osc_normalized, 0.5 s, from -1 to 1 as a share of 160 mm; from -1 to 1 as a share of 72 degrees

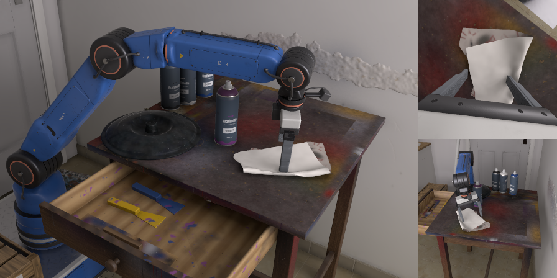R 510 -877 805, 16 8 -98, -87 -45 -18, 114. Camera -533 -1284 1481, 73 46 -50, 54 -84 2

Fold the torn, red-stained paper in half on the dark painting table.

[0.077, 0.037, 0.199, 0.004, 0.000, -0.006, -1.00]
